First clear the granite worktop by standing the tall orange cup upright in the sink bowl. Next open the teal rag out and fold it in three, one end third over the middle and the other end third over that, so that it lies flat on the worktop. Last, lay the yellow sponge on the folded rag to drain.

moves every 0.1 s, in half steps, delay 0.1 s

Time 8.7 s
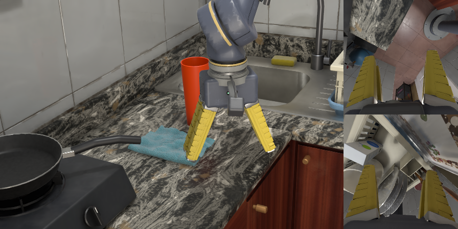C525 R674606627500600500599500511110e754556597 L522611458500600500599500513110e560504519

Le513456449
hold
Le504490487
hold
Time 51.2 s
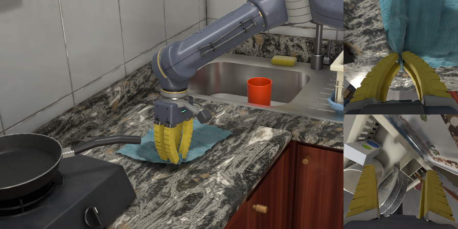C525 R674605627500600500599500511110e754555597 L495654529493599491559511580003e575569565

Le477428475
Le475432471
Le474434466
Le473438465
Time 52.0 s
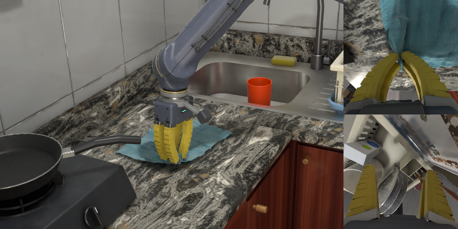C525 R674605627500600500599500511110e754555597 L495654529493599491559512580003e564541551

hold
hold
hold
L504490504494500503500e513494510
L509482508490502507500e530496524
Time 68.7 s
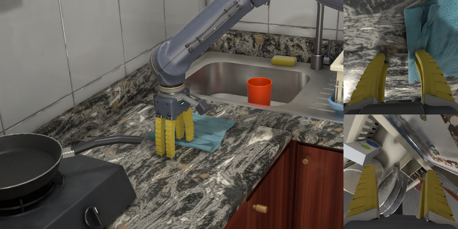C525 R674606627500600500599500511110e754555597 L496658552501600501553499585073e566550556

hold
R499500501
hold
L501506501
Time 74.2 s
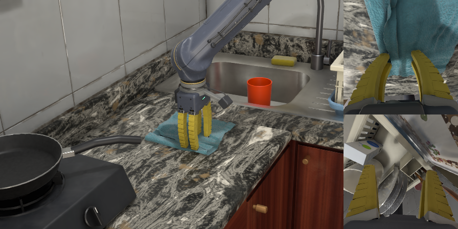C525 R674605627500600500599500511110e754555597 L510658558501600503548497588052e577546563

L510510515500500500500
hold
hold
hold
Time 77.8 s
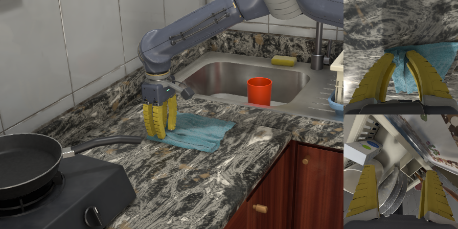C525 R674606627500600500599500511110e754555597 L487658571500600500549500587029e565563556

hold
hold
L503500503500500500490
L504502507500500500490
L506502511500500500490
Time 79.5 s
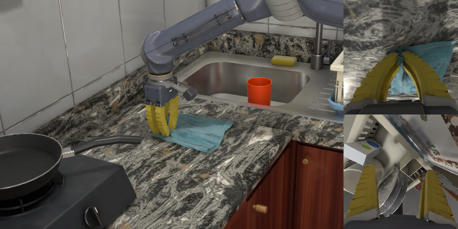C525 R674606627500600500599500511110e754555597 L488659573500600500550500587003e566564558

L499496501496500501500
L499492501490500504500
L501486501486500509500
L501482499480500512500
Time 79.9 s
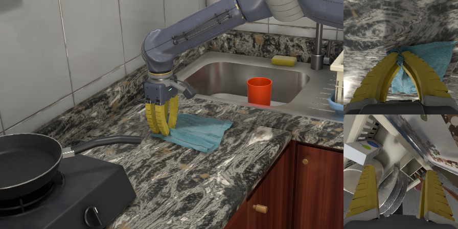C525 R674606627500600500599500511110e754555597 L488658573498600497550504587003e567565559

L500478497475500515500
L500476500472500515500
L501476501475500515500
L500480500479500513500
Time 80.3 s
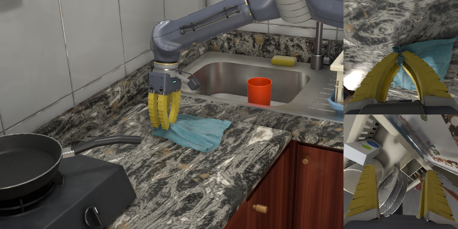C525 R674606627500600500599500511110e754555597 L488654573490598483549520585003e574568564

L499486499483500509500
L499492499487500507500
L500496500
hold
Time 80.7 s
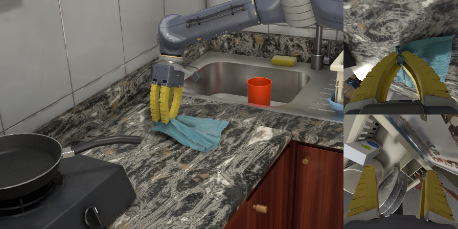C525 R674606627500600500599500511110e754555597 L488650573482593468546537581003e578572566

hold
hold
hold
L500504500503500497500e491490494
L500508500508500494500
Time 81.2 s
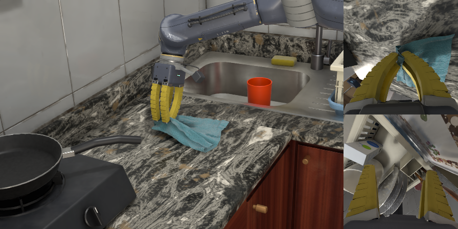C525 R674606627500600500599500511110e754555597 L488650573481593468546537580003e579572567

L500514500514500491500
L500518500520500488500
L500524500525500485500
L499526499528500485500
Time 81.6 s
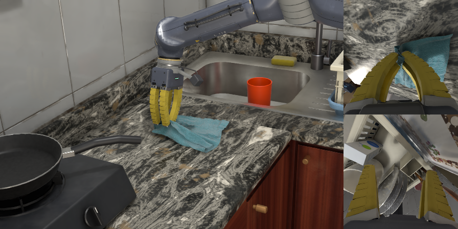C525 R674606627500600500599500511110e754555597 L489653573487596476548527583003e575569565

L501524501527500484500
L501520501524500487500
L500514500517500491500
L500510500511500494500
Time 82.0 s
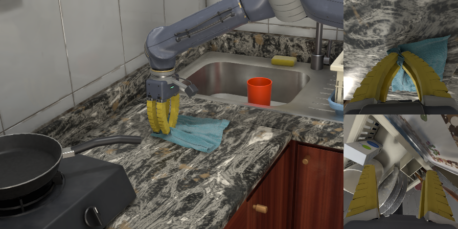C525 R674606627500600500599500511110e754555597 L488658573497600495550506587003e568565559

hold
hold
hold
hold
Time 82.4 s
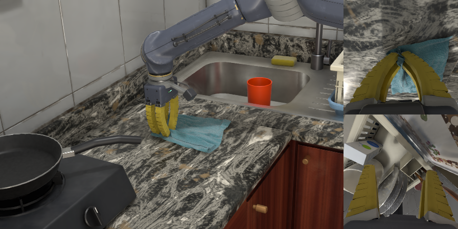C525 R674606627500600500599500511110e754555597 L488659573500600500550500587003e566564558

L499500499500500500527
L499500496
L496500493
L493498490
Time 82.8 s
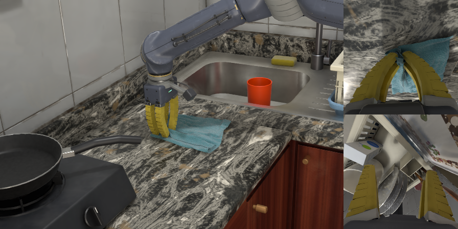C525 R674606627500600500599500511110e754555597 L488659573500600500550500587008e566564558

L493498490
L496496490
L499482496
L504468499
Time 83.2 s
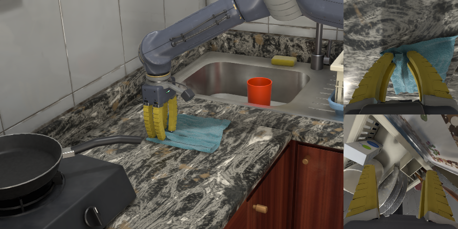C525 R674606627500600500599500511110e754555597 L487658571500600500550500587031e565564557

L525456491e523446511
L549452481e541426521
L569460475e554424525
L573472473e557436525
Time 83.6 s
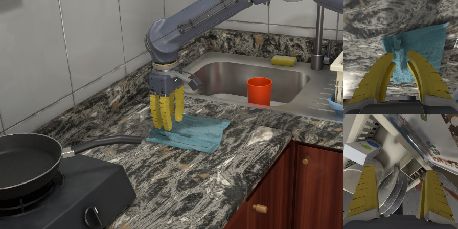C525 R674606627500600500599500511110e754555597 L492650569500600501550500587031e570553559

L560484478e544454518
L541490484
L520496491
hold
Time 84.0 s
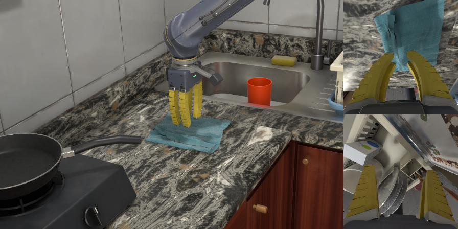C525 R674606627500600500599500511110e754555597 L505645564499600500550500587031e579542563

hold
L500500500
L499500501500500500497
L487502504500498500500
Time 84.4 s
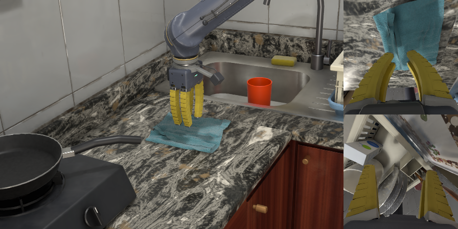C525 R674606627500600500599500511110e754555597 L505645564500600500550500587031e580542563

L475504509
L456508516500496500500
L442508525500496500500
L428512528500494500500
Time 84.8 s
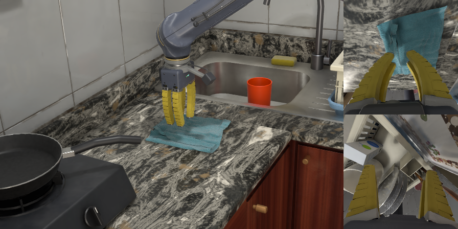C525 R674606627500600500599500511110e754555597 L499646567500600500548500588029e576546562

L423514531500494500500e436560466
L431516525501494501500
L447518521
L471526513503498500500
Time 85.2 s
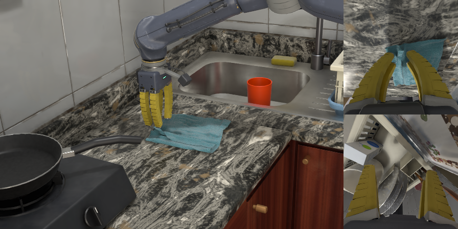C525 R674606627500600500599500511110e754555597 L484649572500600499544501590029e564559556

L486534506
L494534503
L499528501
L500516500
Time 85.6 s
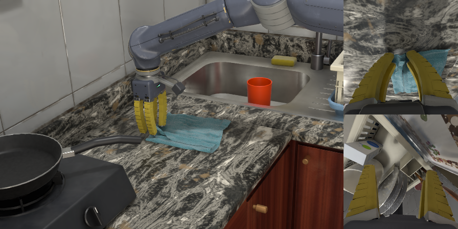C525 R674606627500600500599500511110e754555597 L481656574501600500544500590029e559568552

hold
hold
hold
L501500504500500500470
L503500508
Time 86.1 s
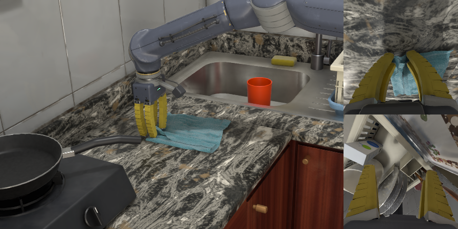C525 R674606627500600500599500511110e754555597 L481657574500600500544500590029e559569552

L504502510
L504502510
L503502506
L501500504
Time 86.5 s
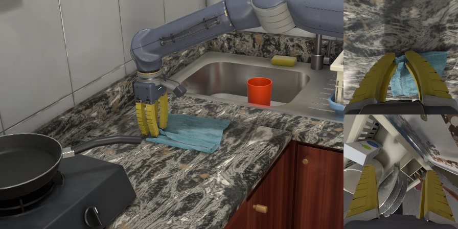C525 R674606627500600500599500511110e754555597 L482657575500600500544500590017e560570553

L501500501
hold
hold
hold
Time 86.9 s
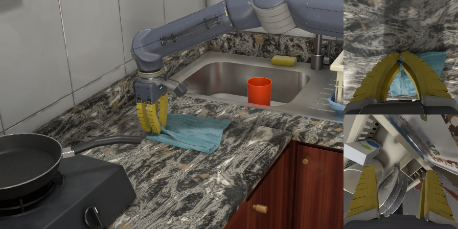C525 R674606627500600500599500511110e754555597 L482657576500600500544500590000e560570553

hold
hold
hold
hold
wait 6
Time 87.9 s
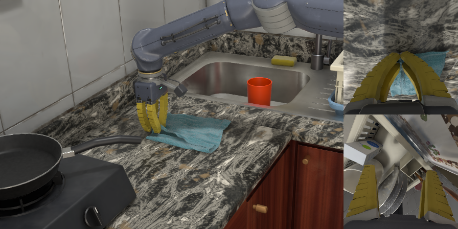C525 R674606627500600500599500511110e754555597 L482657576500600500544500590000e560570553

hold
L500496500496500504500
L500490500492500506500
L501484504485500507500
L501484504479500510500
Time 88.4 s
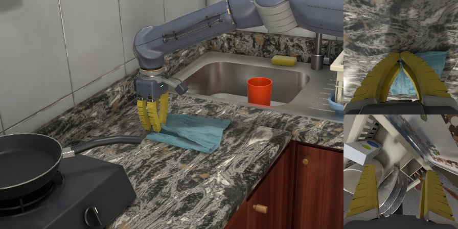C525 R674606627500600500599500511110e754555597 L482656576498600496544505590000e561570554

L501484504473500513500
L503484506471500513500
L501486504473500513500
L503488503478500512500
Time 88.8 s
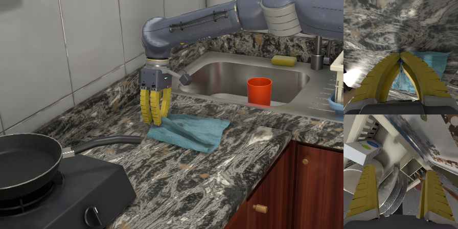C525 R674606627500600500599500511110e754555597 L482652577489597477542526587000e566574558

L503490503483500509500
L503496503489500506500
L500498500
hold
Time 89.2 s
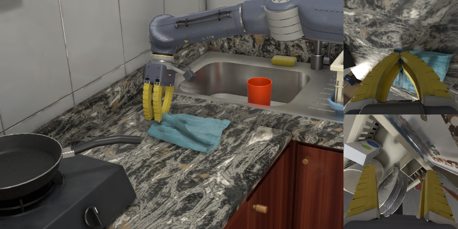C525 R674606627500600500599500511110e754555597 L483651578483593467540537583000e568578559

hold
hold
hold
hold
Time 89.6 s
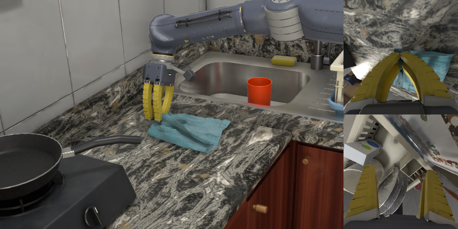C525 R674606627500600500599500511110e754555597 L483651577483593467540537583000e568578559

hold
hold
hold
hold
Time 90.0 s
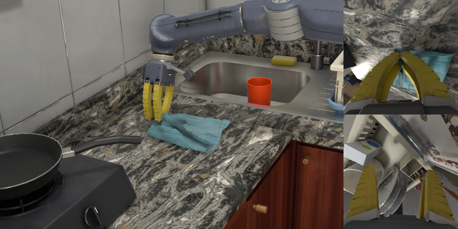C525 R674606627500600500599500511110e754555597 L483651577483593467540537583000e568578559

hold
hold
hold
hold
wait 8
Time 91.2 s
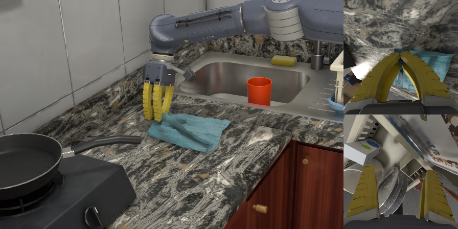C525 R674606627500600500599500511110e754555597 L483651577483593467540537583000e568578559

hold
hold
hold
hold
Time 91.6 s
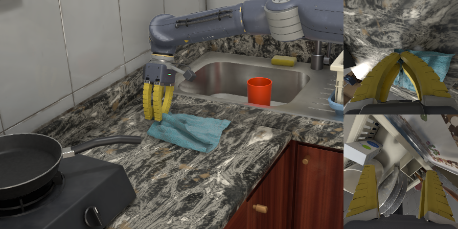C525 R674606627500600500599500511110e754555597 L483651577483593467540537583000e568578559

hold
hold
hold
hold
hold
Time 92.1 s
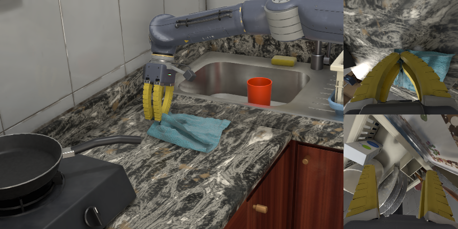C525 R674606627500600500599500511110e754555597 L483651577483593467540537583000e568578559

hold
hold
hold
hold
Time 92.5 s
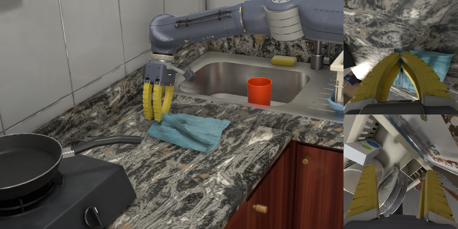C525 R674606627500600500599500511110e754555597 L483651577483593467540537583000e568578559

hold
hold
hold
hold
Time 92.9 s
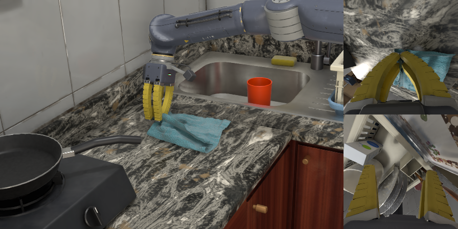C525 R674606627500600500599500511110e754555597 L483651577483593467541537583000e568578559

hold
L500500506496500504500
L503502511492502509500
L507502518488506516500
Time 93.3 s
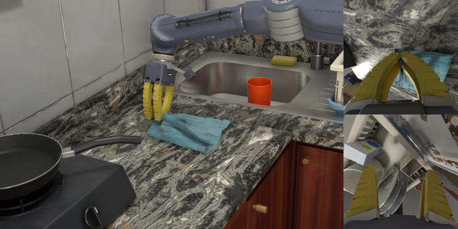C525 R674606627500600500599500511110e754555597 L483651578482592466540539583000e568578559

L509502520483508520500
L509502522482508524500
L507504521482506524500
L507502518486504517500
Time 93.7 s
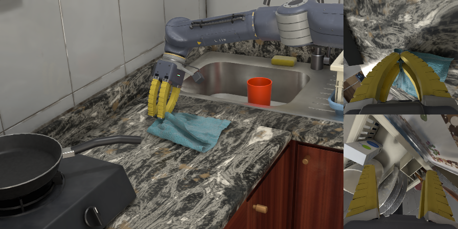C525 R674606627500600500599500511110e754555597 L485651583466583456537554575000e576584564

L503502511490504510500
L501502504494502506500
L501502501
hold
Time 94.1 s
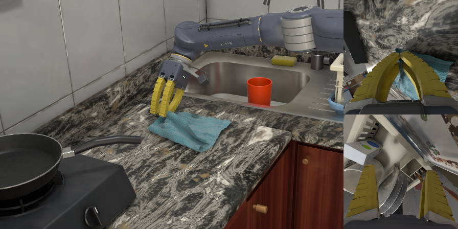C525 R674606627500600500599500511110e754555597 L485652585460578452534562571000e579588565

hold
hold
hold
hold
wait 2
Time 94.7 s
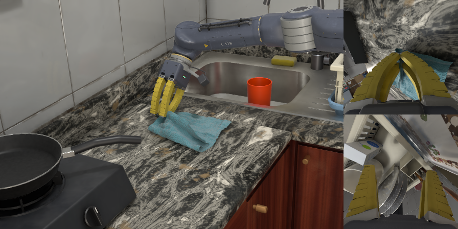C525 R674606627500600500599500511110e754555597 L485652585460578452534562571000e579588565

hold
hold
hold
hold
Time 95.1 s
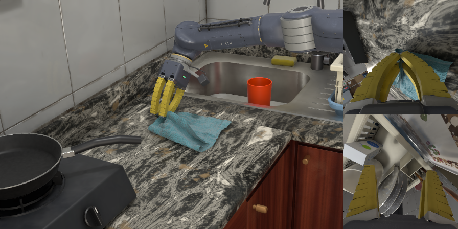C525 R674606627500600500599500511110e754555597 L485652585460578452534562571000e579588565

hold
hold
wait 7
L501506501497502503500
L503514506494502506500
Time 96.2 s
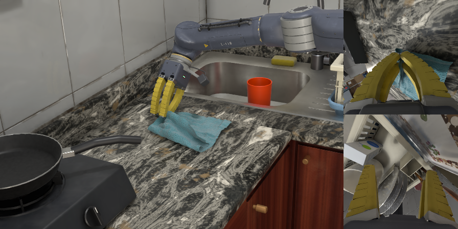C525 R674606627500600500599500511110e754555597 L485652585460578452534562571000e579588565

L506516508494502506500
L504514507493500504500
L501508504
L499504501499500501500
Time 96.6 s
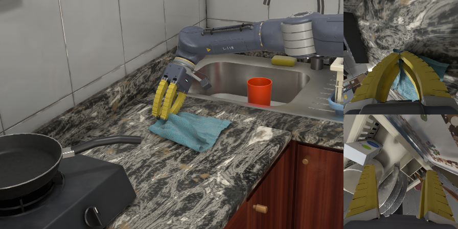C525 R674606627500600500599500511110e754555597 L486654586456575450533565568000e578592564

L500500500
hold
hold
hold
